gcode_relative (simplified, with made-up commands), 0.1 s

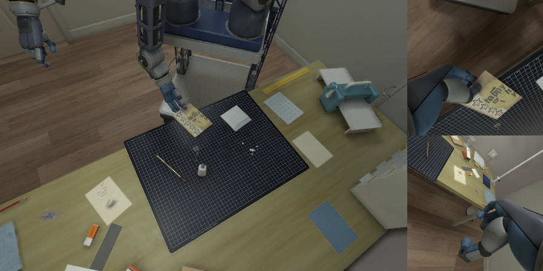R 639 -400 213, 0 0 -100, 94 34 0, 30, tips 13 10 91, 13 68 91, 5 36 62, -8 34 55. L 563 -11 22, 48 83 -28, 14 24 96, 0, tips 16 -49 98, 18 -58 106, 4 -59 105, -10 -60 102. Camera 1008 152 666, -47 -9 -88, -26 97 5

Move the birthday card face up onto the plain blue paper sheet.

T1 G91 G1 X0.0 Y0.0 Z0.0 A0.0 B0.0 C0.0 S30.0
T2 G91 G1 X0.4 Y-0.2 Z1.7 A0.0 B0.0 C0.0 S0.2
